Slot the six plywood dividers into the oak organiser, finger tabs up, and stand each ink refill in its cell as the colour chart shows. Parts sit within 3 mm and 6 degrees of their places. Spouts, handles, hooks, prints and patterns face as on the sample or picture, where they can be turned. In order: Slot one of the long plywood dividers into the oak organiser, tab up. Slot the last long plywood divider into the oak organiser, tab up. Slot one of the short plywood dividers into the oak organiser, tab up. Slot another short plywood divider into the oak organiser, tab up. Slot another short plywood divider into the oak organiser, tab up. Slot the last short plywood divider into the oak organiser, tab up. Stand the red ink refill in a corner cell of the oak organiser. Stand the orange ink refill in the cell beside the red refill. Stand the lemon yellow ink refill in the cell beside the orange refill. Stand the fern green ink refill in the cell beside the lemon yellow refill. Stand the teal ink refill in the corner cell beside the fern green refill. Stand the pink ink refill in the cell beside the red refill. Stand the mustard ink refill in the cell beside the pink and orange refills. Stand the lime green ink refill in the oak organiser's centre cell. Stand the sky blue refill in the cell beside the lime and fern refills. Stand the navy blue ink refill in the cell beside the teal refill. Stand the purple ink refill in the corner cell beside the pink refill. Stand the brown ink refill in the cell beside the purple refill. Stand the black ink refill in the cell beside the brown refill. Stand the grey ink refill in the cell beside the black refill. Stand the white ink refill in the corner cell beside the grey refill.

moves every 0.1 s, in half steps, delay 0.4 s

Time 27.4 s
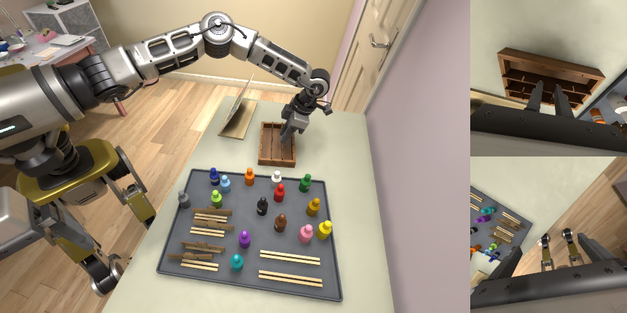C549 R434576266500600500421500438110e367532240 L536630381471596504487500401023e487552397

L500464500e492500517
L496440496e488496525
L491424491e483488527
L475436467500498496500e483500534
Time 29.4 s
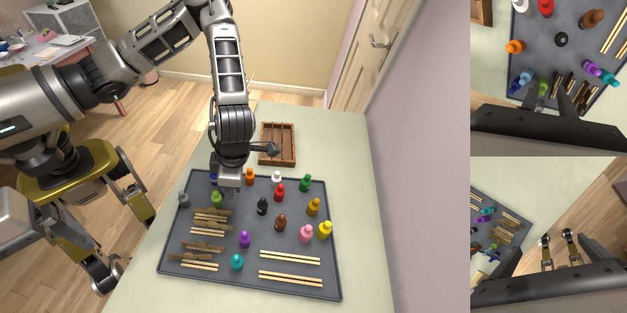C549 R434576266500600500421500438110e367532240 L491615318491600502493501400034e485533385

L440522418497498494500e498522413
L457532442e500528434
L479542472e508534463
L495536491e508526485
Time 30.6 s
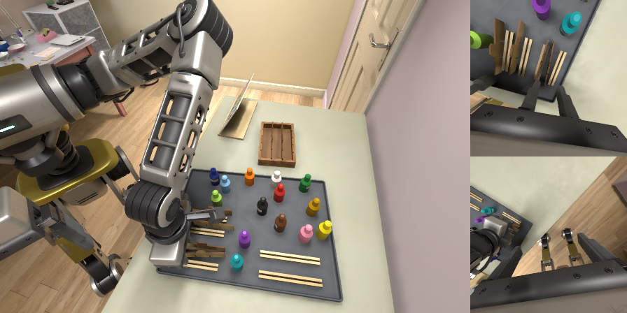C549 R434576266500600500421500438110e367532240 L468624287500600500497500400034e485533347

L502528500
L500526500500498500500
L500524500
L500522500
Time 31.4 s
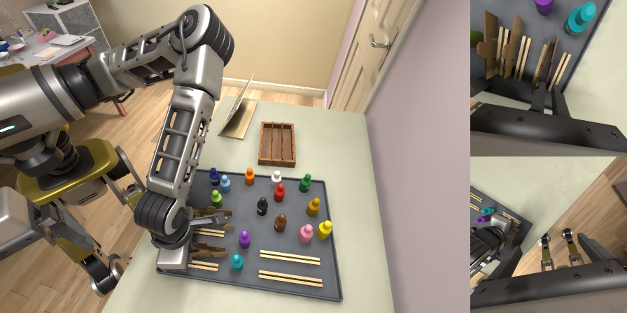C549 R434576266500600500421500438110e367532240 L469631287500600500499500400014e485536345

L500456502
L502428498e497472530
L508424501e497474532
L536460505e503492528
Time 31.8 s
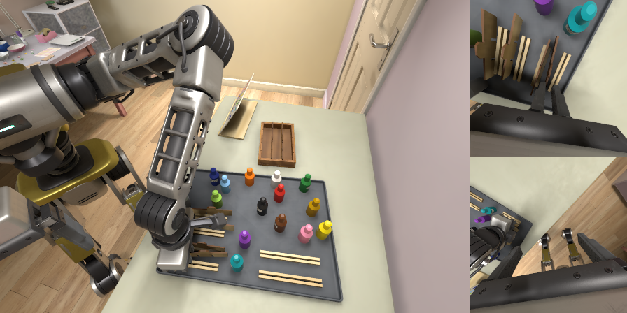C549 R434576266500600500421500438110e367532240 L469631287500600500499500400014e485536344

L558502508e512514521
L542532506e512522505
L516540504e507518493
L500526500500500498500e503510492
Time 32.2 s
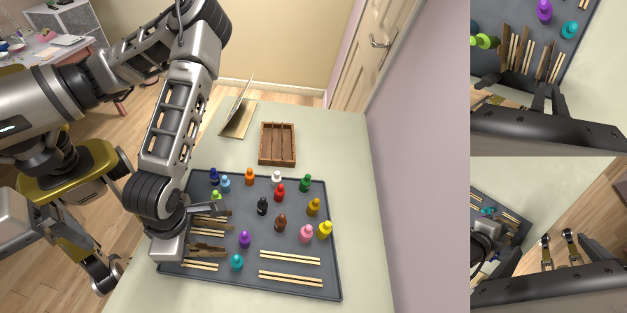C549 R434576266500600500421500438110e367532240 L470617287500600499499499400014e485531350

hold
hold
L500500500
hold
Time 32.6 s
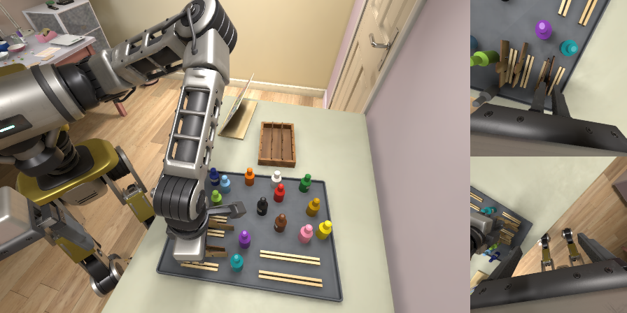C549 R434576266500600500421500438110e367532240 L477624289499600500499500400014e487535352

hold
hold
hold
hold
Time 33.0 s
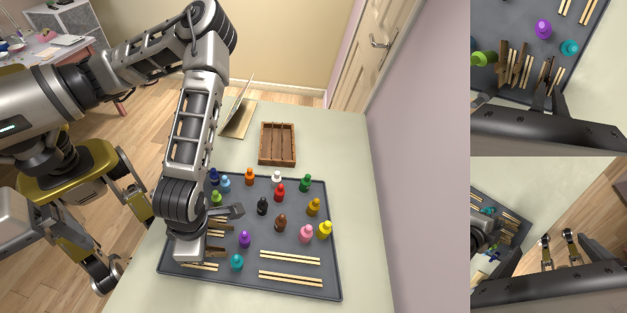C549 R434576266500600500421500438110e367532240 L477624289500600500499500400014e487535351

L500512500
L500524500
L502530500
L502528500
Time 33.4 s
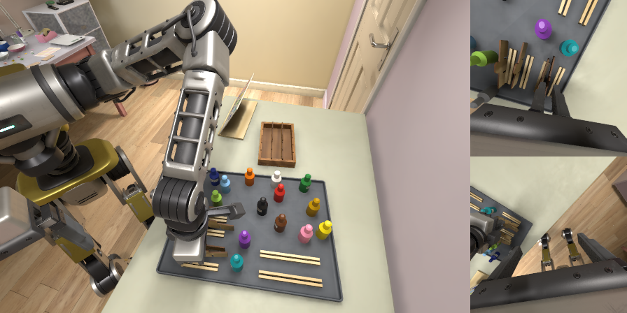C549 R434576266500600500421500438110e367532240 L477624289500600500499500400014e487535351

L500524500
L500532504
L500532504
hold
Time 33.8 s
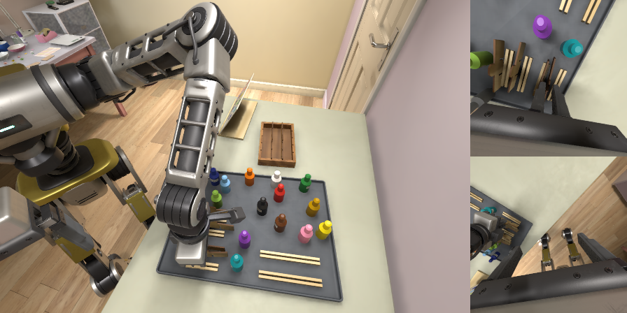C549 R434576266500600500421500438110e367532240 L477628288500600500499500400014e487537350

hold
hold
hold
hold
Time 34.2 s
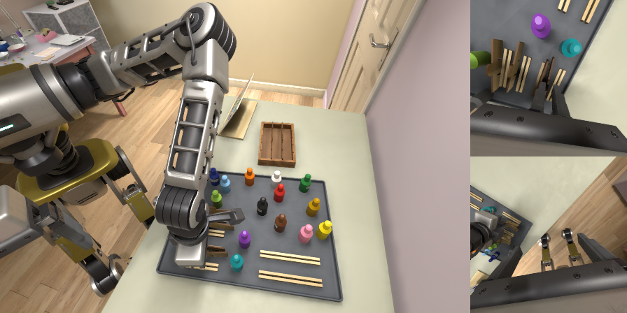C549 R433576266500600500421500438110e367532240 L477628288501600500499500400014e487537349

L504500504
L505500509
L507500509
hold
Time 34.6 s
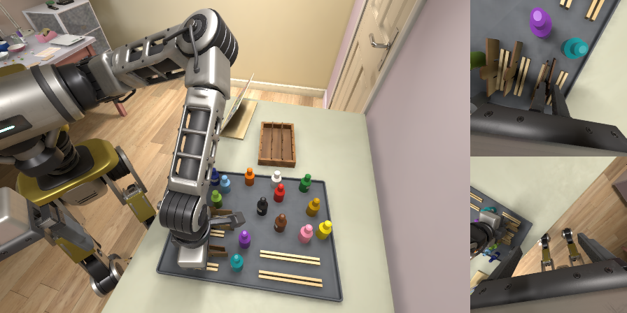C549 R434576266500600500421500438110e367532240 L477632288500600500499500400013e487539348

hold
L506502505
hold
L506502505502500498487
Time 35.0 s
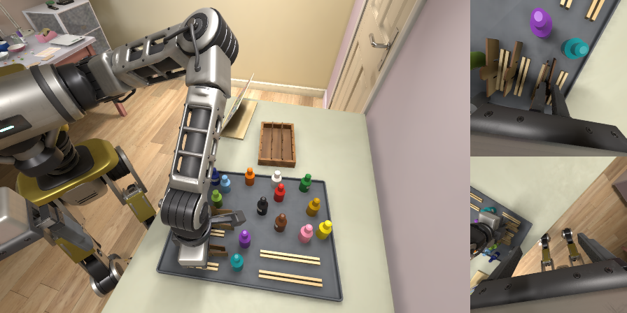C549 R434576266500600500421500438110e367532240 L478632289500600499499499400013e488538349

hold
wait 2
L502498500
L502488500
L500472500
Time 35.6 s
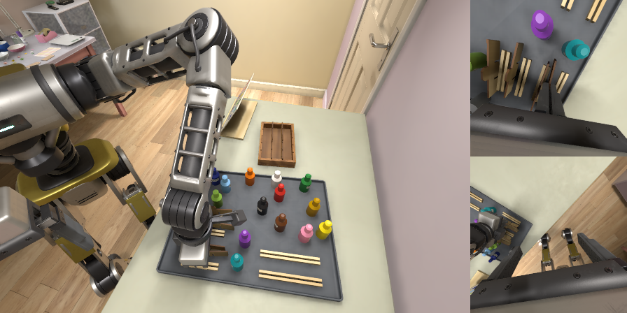C549 R434576266500600500421500438110e367532240 L478632289500600500499500400002e488538349

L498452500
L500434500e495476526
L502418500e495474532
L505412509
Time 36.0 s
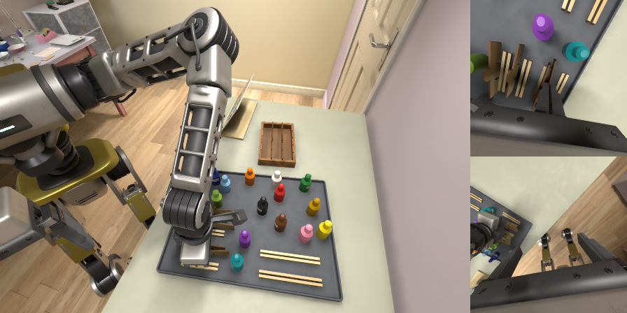C549 R434576266500600500421500438110e367532240 L479632289500600500499500400002e487538349

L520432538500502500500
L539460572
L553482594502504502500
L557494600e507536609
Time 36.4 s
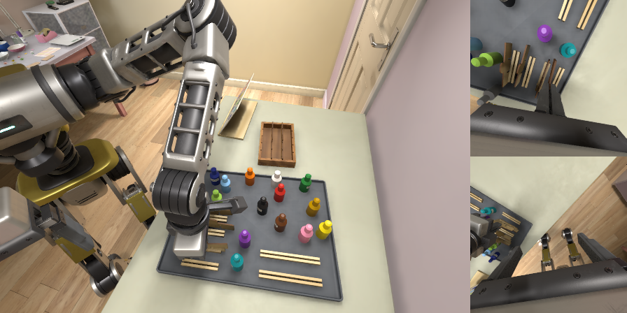C549 R434576266500600500421500438110e367532240 L478618290500600500499500400002e486533355

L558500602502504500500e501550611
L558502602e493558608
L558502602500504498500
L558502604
